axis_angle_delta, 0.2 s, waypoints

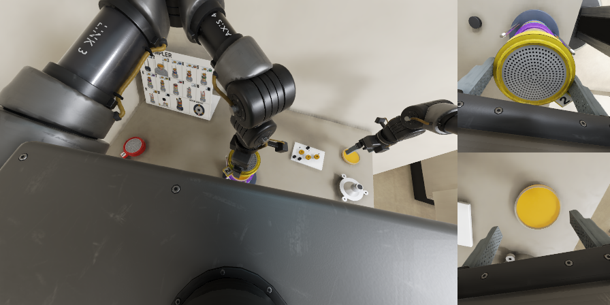R 525 -549 77, 0 0 -100, 29 -96 0, 102. L 293 -2 276, 1 0 -100, -98 22 0, 105. Base. Camera 108 11 750, 39 8 -92, 20 -98 0

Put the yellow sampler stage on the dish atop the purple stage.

right position: 0.0 0.1 0.1; rotation: -0.70 -0.68 -0.21 0.2
left position: 0.0 0.0 -0.5; gripper: 9.5
base: 0.0 0.0 0.0
